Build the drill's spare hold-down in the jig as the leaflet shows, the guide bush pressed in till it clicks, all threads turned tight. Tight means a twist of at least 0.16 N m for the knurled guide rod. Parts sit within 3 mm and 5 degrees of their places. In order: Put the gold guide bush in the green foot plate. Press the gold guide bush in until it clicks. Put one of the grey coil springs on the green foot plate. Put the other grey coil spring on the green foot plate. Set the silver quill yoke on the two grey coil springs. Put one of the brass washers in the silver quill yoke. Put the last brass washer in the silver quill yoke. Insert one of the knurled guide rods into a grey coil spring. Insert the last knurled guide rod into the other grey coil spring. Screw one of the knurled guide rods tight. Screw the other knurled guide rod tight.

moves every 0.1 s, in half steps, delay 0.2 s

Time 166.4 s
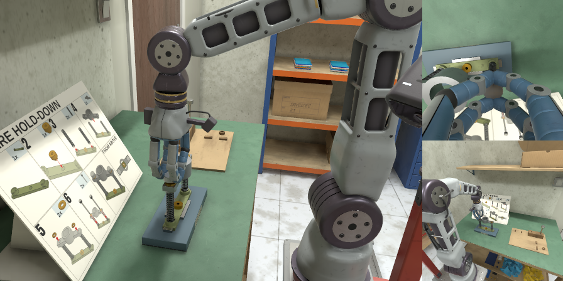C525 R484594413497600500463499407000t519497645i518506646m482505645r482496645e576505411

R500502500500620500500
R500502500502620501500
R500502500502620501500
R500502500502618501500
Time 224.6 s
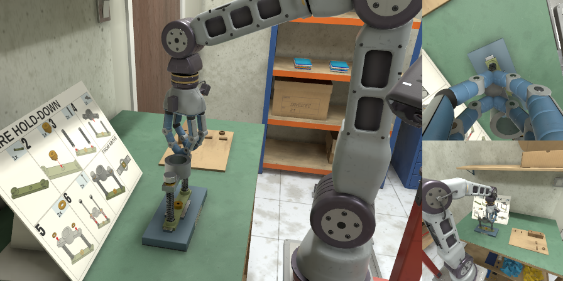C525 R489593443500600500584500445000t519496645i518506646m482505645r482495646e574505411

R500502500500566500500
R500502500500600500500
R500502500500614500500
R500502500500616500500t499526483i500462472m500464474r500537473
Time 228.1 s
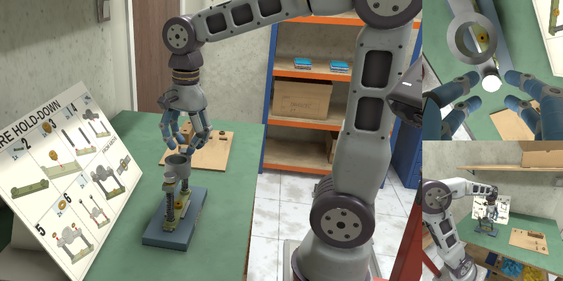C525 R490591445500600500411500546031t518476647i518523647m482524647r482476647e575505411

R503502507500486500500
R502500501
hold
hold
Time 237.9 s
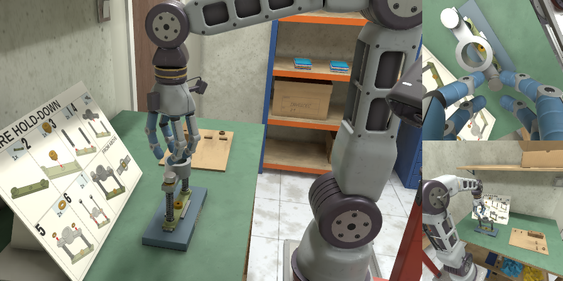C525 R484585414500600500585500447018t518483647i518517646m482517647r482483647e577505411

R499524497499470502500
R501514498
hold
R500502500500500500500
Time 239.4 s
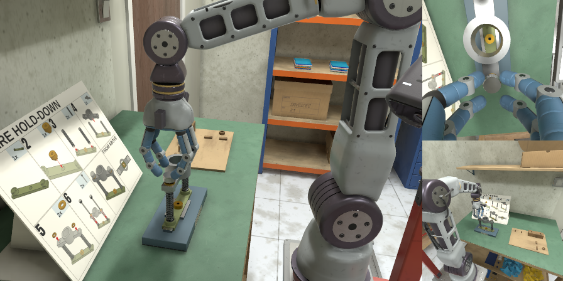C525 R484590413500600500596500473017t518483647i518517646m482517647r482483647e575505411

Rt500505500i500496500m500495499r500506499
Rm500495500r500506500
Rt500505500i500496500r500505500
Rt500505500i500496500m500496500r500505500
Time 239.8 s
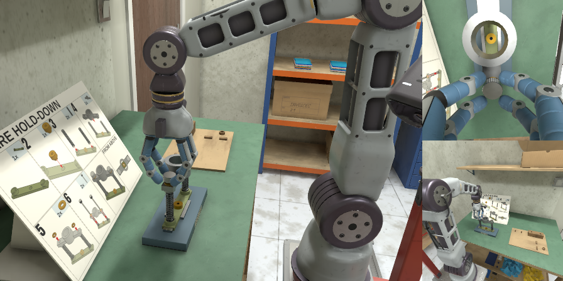C525 R483594413500600500597500477014t518485646i518515646m482515646r482486646e574505411

Rt500505500i500496500m500495500r500505500
Rt500499500i500495500m500495500r500505500
Ri500499500m500495500r500504500
Rt500508497i500491496m500491496r500509496
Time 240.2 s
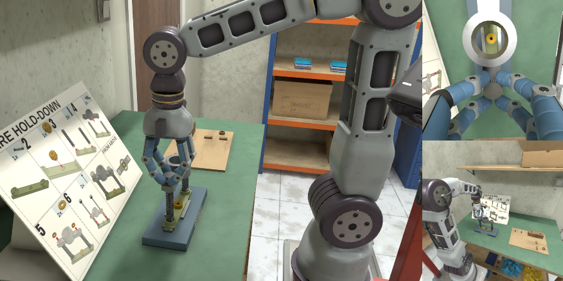C525 R483594413500600500597500477004t518491647i518511647m482509646r482492647e574505411

R500500500t500522489i500474484m500474484r500527483
R500500500500508500500t500528484i500465477m500466476r500535475
R500498500500546500500t499525485i500466477m500465475r500536474
R500498500500590500500t499522487i500469480m500468478r500533477
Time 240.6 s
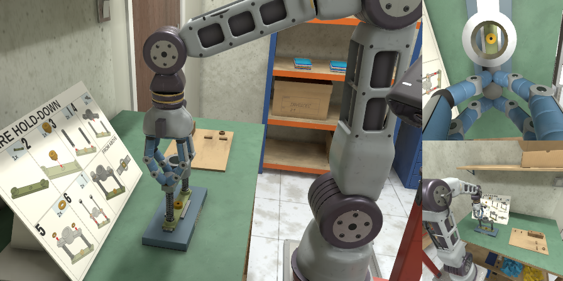C525 R483594413500600500597500477000t519494646i518507645m482506646r482494646e574505411

R500498500500616500500
R500498500500620500500t499523485i500467478m500466476r500534475
R500498500502620501500t499526482i500464473m500463471r500538470
R500498500502620501500t499529480i500460469m500459467r500541466
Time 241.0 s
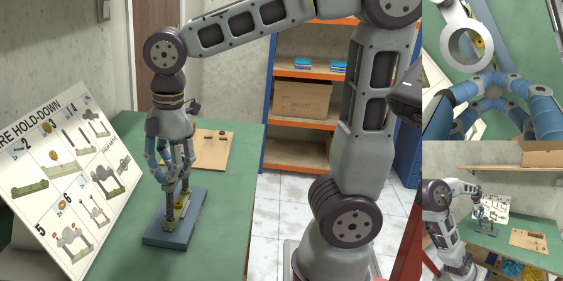C525 R483594413500600500574500433000t519496645i518506645m482505645r482495646e574505411

R500498500500622500500t499530478i500459466m500458464r500543463
R500498500500622500500
R500498500500622500500r500542464
R500498500500620500500i500459467
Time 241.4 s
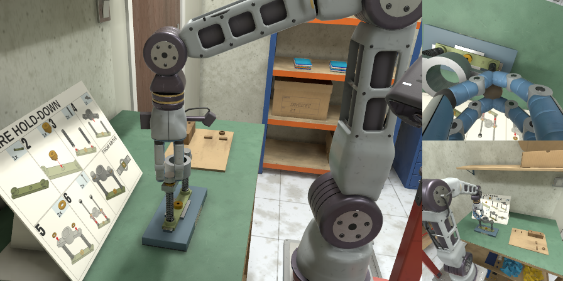C525 R483594413500600500500500400000t519496645i518506644m482505645r482496645e574505411

R500498500500620500500
R500498500500620500500
R500498500500622500500
R500498500500622500500
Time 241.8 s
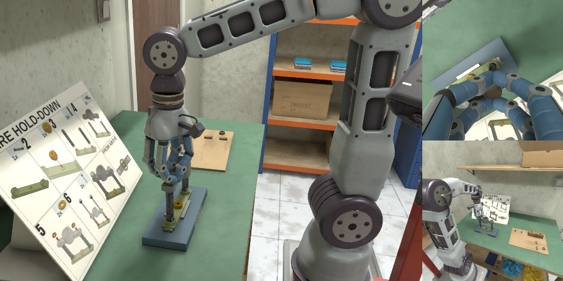C525 R483594413500600500425500433000t519497645i518506644m482505645r482496645e574505411

R501498498502620501500
R501498498502620501500
R500498500500620500500
R500498500500622500500
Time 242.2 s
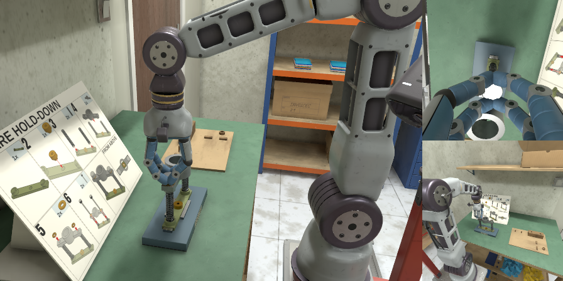C525 R483594413500600500401500511000t519497645i518506644m482505645r482496645e574505411

R500498500500622500500
R501498498502622501500
R500498500500620500500
R500498500500620500500t500528481i500461470m500460468r500540467
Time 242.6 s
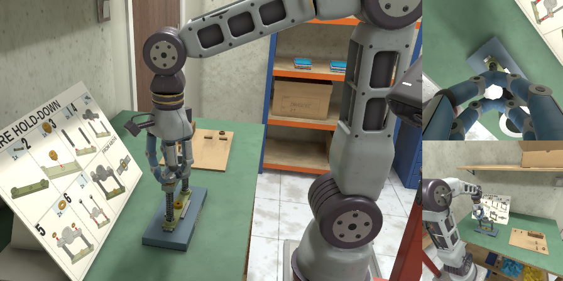C525 R483594413500600500442500581000t519497645i518506644m482505645r482496645e574505411

R500498500500620500500t500528480i500460469m500460467r500541466
R501498498502622501500t499529479i500459467m500458465r500542464
R498498499502622501500
R498498499500622500500
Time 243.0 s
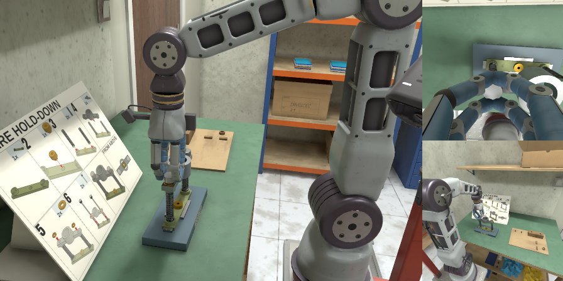C525 R483594413500600500521500598000t519497645i518506644m482505645r482496645e574505411

R500498500500620500500
R500498500500612500500
R500498500500574500500t499527481i500462471m500461469r500539468
R500498500500532500500t499529479i500459467m500458465r500542464
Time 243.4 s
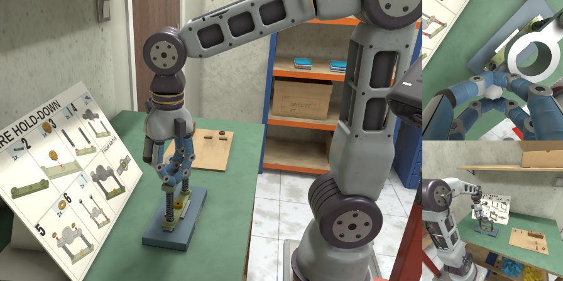C525 R483594413500600500587500550000t519497645i518506644m482505645r482496645e574505411

Rt499528481i500461470m500460468r500540467
Rt499522486i500468478m500467477r500534476
Rt499521487i500469480m500468479r500532478
hold
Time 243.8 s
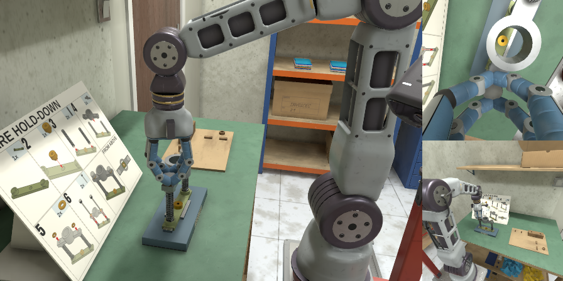C525 R483594413500600500598500519000t519496645i518506645m482505645r482496645e574505411

Rm500468478
R500496500
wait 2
Ri500469480m500469479r500532478
Rt499514492i500478487m500477486r500523485
Rt499499498i500495497m500495496r500504496
Rt499489502i500508502m500509501r500490501
Rt500489502i500510502m500511501r500489501
Ri500510502r500490502
Rt500496501
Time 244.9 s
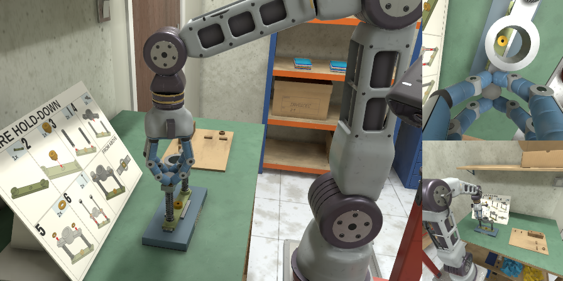C525 R483594413500600500598500519002t519490645i518508645m482508645r482491645e574505411

Rr500498500
R500500500
R500490500
R500482500500492500500
R500484500500454500500
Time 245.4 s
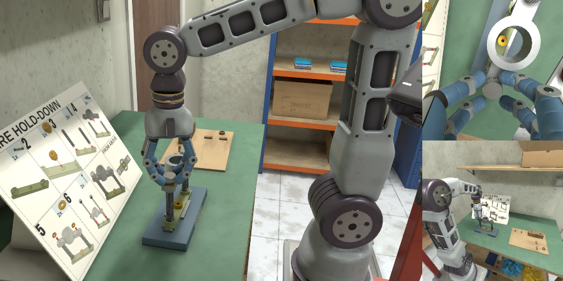C525 R483594413500600500598500519016t519484647i518516647m482516646r482484647e574505411

R500492500500412500500
R500498500500386500500
R500500500500380500500
R500500500500378500500
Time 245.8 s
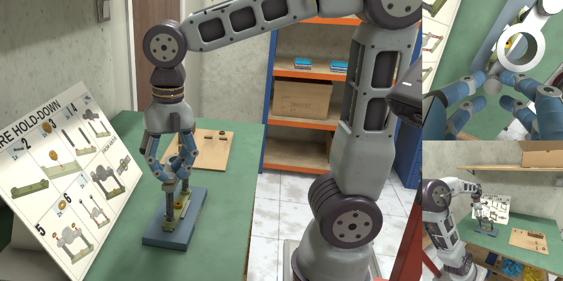C525 R483591413500600500588500547016t519484647i518516647m482516646r482484646e575505411

R500500500498378499500
R500500500498380499500
R500502500500380500500
R500500500500380500500
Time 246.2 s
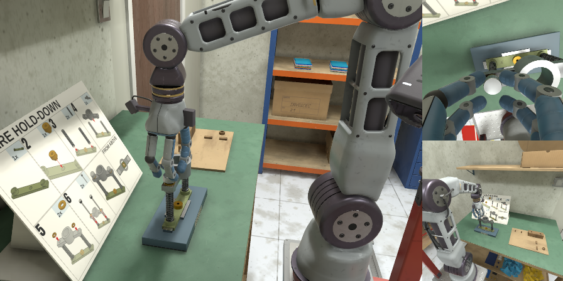C525 R483591413500600500524500597016t519484647i518516647m482516646r482484646e575505411

R500500500500380500500
R500500500498380499500
R500500500500378500500
R499500502500378500500
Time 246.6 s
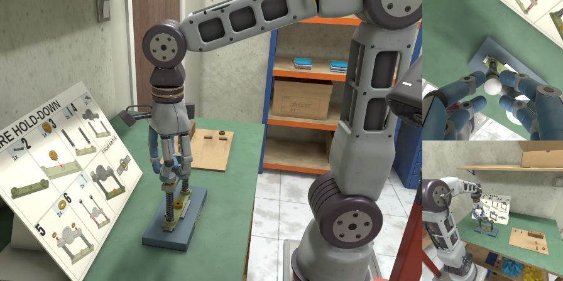C525 R483591413500600500445500583016t519484647i518516647m482516646r482484646e575505411

R500500500500380500500
R500500500498380499500
R500500500498380499500
R500500500500380500500
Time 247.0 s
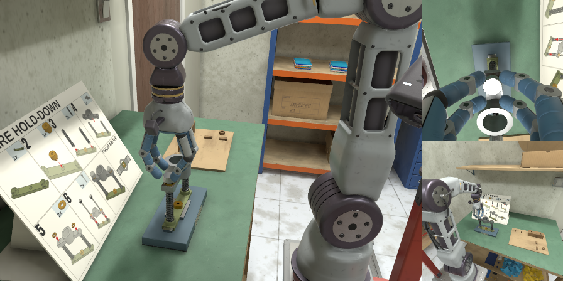C525 R483591413500600500400500504016t519484647i518516647m482516646r482484646e575505411

R500500500500380500500
R500500500500378500500
R500500500498378499500
R500500500500380500500
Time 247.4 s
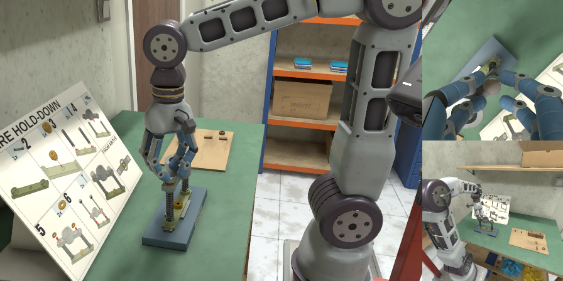C525 R483591413500600500423500436016t519484647i518516647m482516646r482484646e575505411

R500500500500380500500
R500500500500380500500
R500500500500378500500
R500500500500380500500
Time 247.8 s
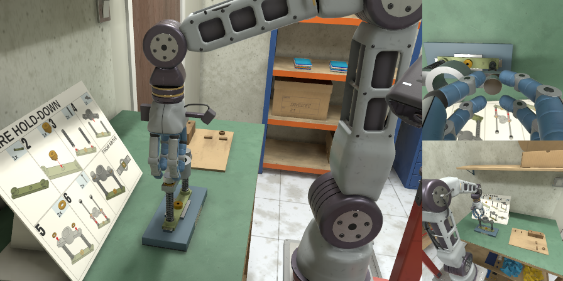C525 R483591413500600500496500400016t519484647i518516647m482516646r482484646e575505411

R500500500500380500500
R500500500500380500500
R500502500500386500500
R500510500500426500500
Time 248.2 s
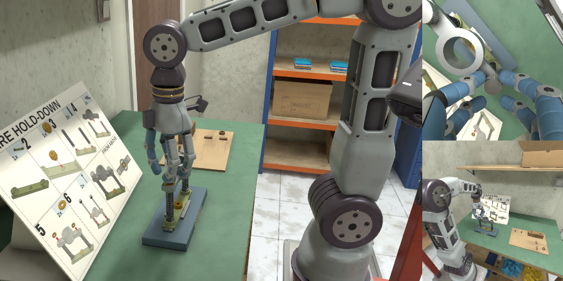C525 R483591413500600500571500430016t519484647i518516647m482516646r482484646e575505411

R500516500500468500500
R500514500
Rt500503500i500498500m500499500r500501500
Rt500506499i500495500m500496500r500505500
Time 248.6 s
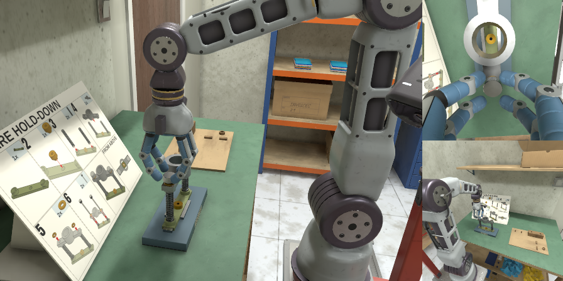C525 R483593413500600500597500477016t519484647i518516647m482516646r482484646e574505411

hold
Rt500505500i500495500m500496500r500505500
Rt500504500i500495500m500495500r500505500
Rt500504500i500495500r500505500
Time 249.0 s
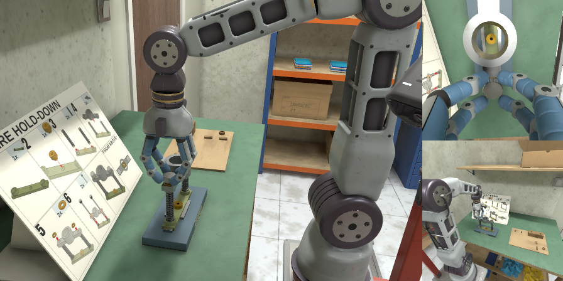C525 R483594413500600500597500477008t519489646i518513647m482514646r482487647e574505411

Rt500505500i500495500m500495500r500505500
Ri500495500m500498500r500505500
Rt500512493i500482490m500482491r500518490
Rt500526484i500463475m500464476r500537475
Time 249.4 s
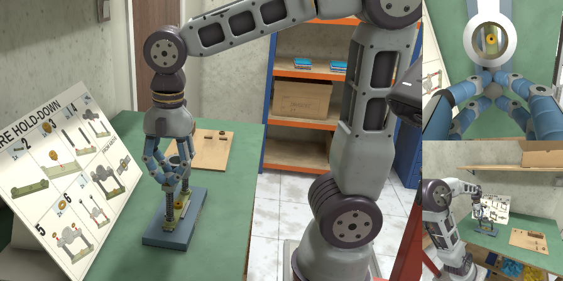C525 R483594413500600500597500477000t519493647i518509647m482510647r482491647e574505411

R500500500501508498500t500530479i500458467m500459469r500541468
R500498500500546500500t499524485i500464476m500467478r500534477
R500498500500590500500
R500498500500616500500
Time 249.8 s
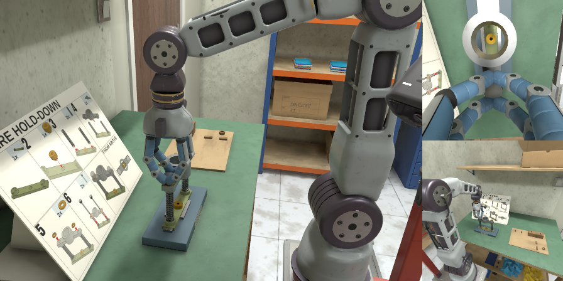C525 R483594413500600500597500475000t519496645i518506646m482505645r482495645e574505411

R500498500500620500500t499525484i500463473m500466476r500535475
R500498500502620501500t499528481i500459469m500462472r500539470
R500498500502620501500t499531478i500456464m500459467r500542466
R500498500500622500500t499532476i500455461m500457464r500543463
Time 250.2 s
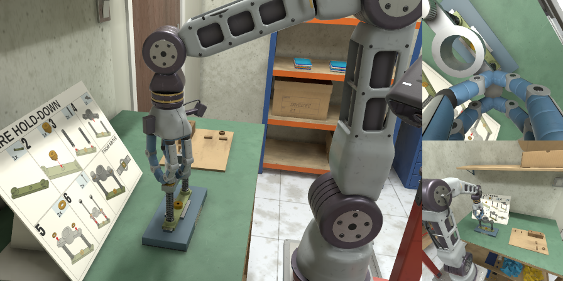C525 R483594413500600500558500419000t519496645i518506646m482505645r482496645e574505411

R500498500500622500500m500457465
R500498500500620500500t499532477
R500498500500620500500
R500498500500622500500
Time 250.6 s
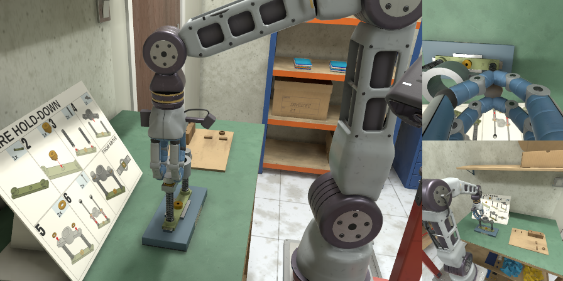C525 R483594413500600500478500402000t519497645i518506646m482505645r482496645e574505411

R500498500502622501500
R500498500502620501500
R500498500500620500500
R500498500500622500500
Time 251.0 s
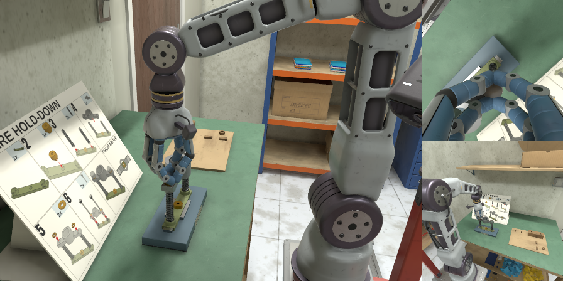C525 R483594413500600500413500451000t519497645i518506646m482505645r482496645e574505411

R500498500502622501500
R500498500502620501500
R500498500500620500500
R500498500500620500500
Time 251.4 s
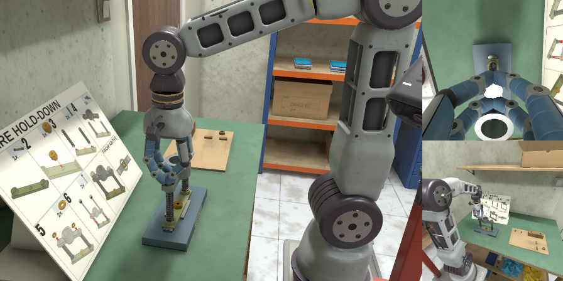C525 R483594413500600500409500541000t519497645i518506646m482505645r482496645e574505411

R500498500502622501500
R500498500502622501500
R500498500500622500500
R500498500500620500500
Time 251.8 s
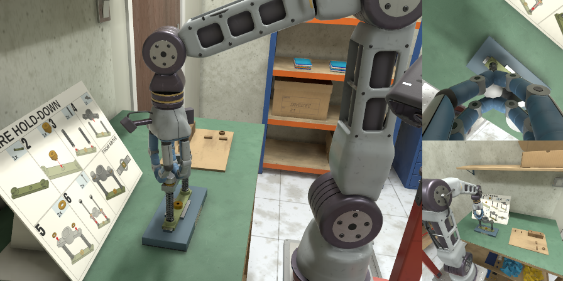C525 R483594413500600500460500592000t519497645i518506646m482505645r482496645e574505411

R500498500500620500500
R500498500502620501500
R500498500502622501500
R500498500500622500500
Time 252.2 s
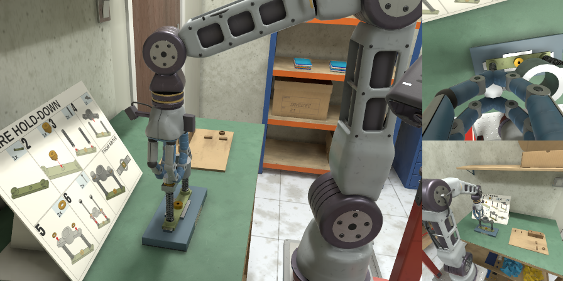C525 R483594413500600500541500591000t519497645i518506646m482505645r482496645e574505411

R500498500500614500500
R500498500500574500500
hold
R500498500500506500500t499530479i500457465m500460468r500541467
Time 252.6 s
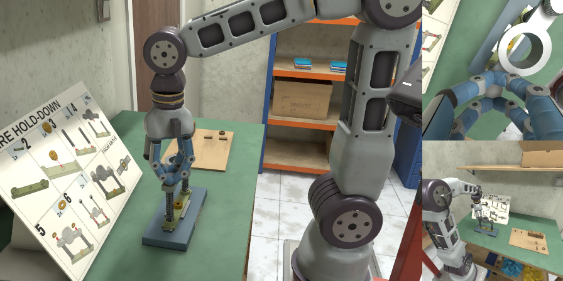C525 R483594413500600500595500531000t519497645i518506646m482505645r482496645e574505411

Rt499524485i500463474m500466477r500535476
Rt499523486i500465476m500468479r500533478
hold
Rt499521487i500468479m500471481r500530480
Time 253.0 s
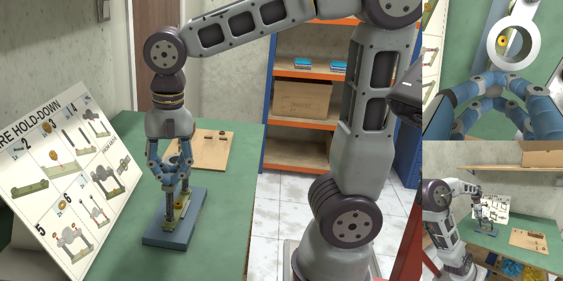C525 R483594413500600500598500518000t519496646i518506646m482505645r482495646e574505411

Rt499508495i500483490m500485492r500515491
Rt499493500i500503498m500504500r500496499
Rt499488501i500510500m500511501r500489501
hold
Rt500492502i500509502m500509502r500491502
Rt500498500m500504501
Ri500501500r500499500
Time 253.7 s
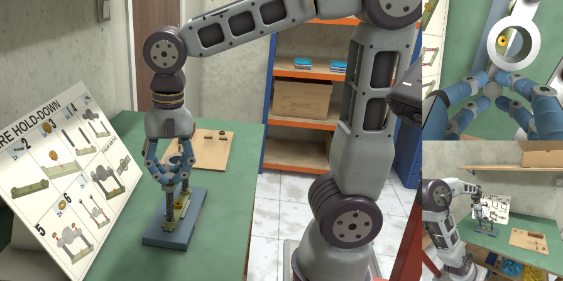C525 R483594413500600500598500518011t518486646i518513646m482513646r482488646e574505411

R500496500m500499500
R500484500m500499500
R500482500500474500500
R500488500500430500500
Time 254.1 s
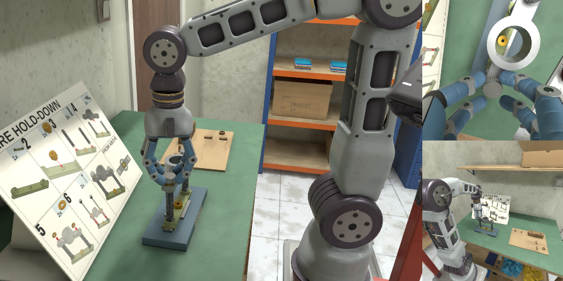C525 R483593413500600500598500518016t518484646i518516646m482516647r482484647e574505411

R500498500500394500500
R500500500500382500500
R500500500498380499500
R500500500498380499500
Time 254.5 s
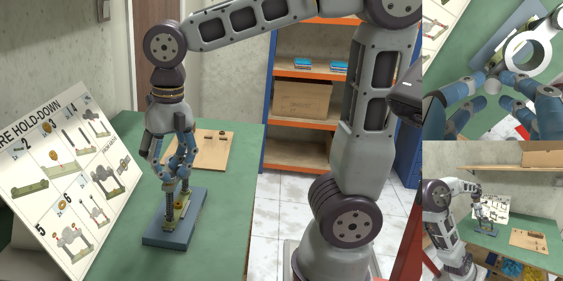C525 R483591413500600500577500564016t518484646i518516646m482516647r482484647e575505411

R500500500500380500500
R500500500500378500500
R500500500500378500500
R500500500500380500500
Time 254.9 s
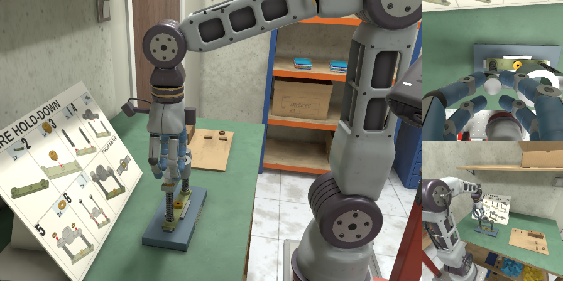C525 R483591413500600500494500600016t518484646i518516646m482516647r482484647e575505411

R500500500500380500500
R500500500498380499500
R500500500498380499500
R500500500500378500500
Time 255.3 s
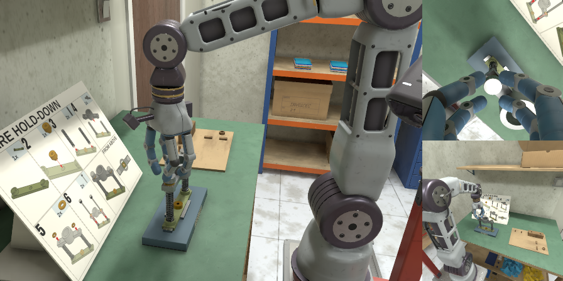C525 R483591413500600500428500570016t518484646i518516646m482516647r482484647e575505411

R500500500500378500500
R500500500500380500500
R500500500498380499500
R500500500498380499500
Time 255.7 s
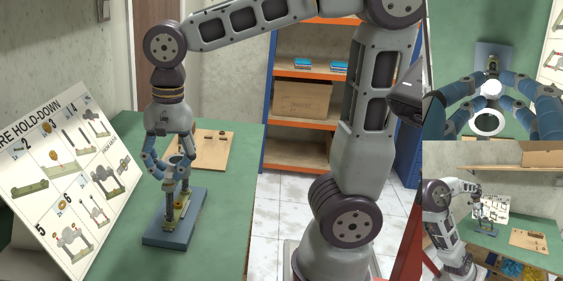C525 R483591413500600500400500493016t518484646i518516646m482516647r482484647e575505411

R500500500500378500500
R500500500500378500500
R500500500500380500500
R500500500500380500500
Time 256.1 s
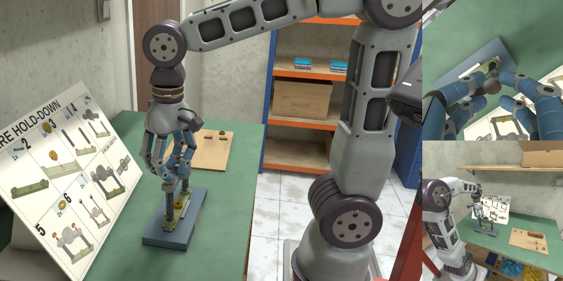C525 R483591413500600500447500415016t518484646i518516646m482516647r482484647e575505411

R500500500500380500500
R500500500500378500500
R500500500500380500500
R500500500500380500500
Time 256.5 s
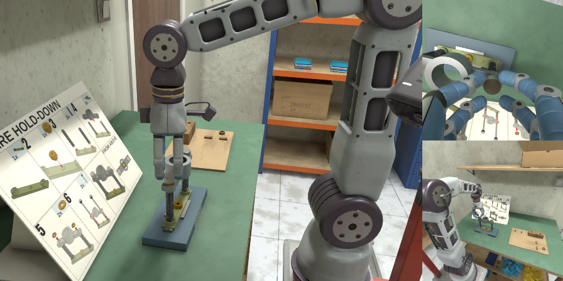C525 R483591413500600500517500401016t518484646i518516646m482516647r482484647e575505411

R500500500500380500500
R500500500500378500500
R500504500500404500500
R500514500501448498500
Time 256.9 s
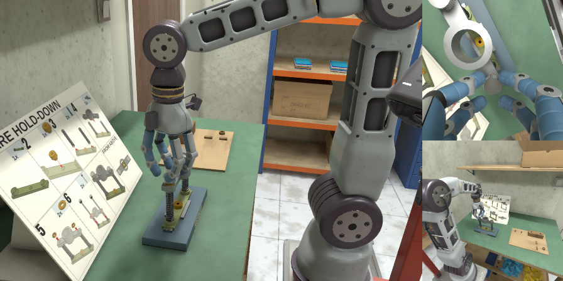C525 R483591413500600500584500446016t518484646i518516646m482516647r482484647e575505411

R500516500
R500510500
Rt500503500i500497500m500496500r500504500
Rt500504500i500496500m500495500r500505500
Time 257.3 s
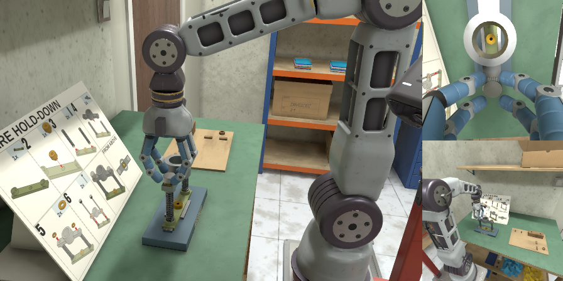C525 R483593413500600500597500477016t518484646i518516646m482516647r482484647e574505411

Rt500504500i500496500m500495500r500505500
Rt500504500i500496500m500495500r500505500
Rt500504500i500496500m500495500r500505500
Rt500504500i500496500m500495500r500505500
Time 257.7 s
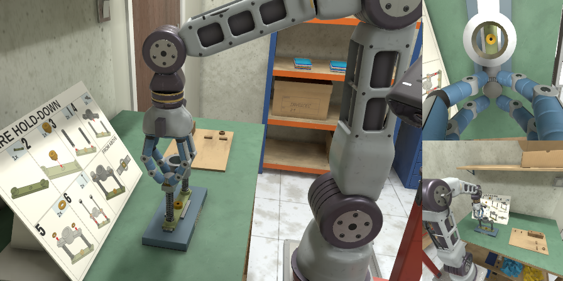C525 R483593413500600501597500477008t518488646i518512646m482511647r482489647e574505411

Rt500505500i500495500m500495500r500505500
Rt500505500i500495500
Rt500501500i500498500m500497499r500503499
Rt500515492i500479489m500477488r500523488
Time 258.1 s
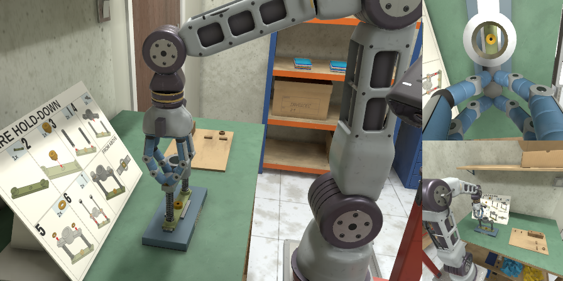C525 R483593413500600501597500477001t518492647i518509647m482507648r482492648e574505411

R500502500t500527483i500463474m500461473r500539473
Rt500534475i500454461m500453459r500547459
R500500500500524500500
R500500500500570500500t499531477i500456463
R500500500499606502500
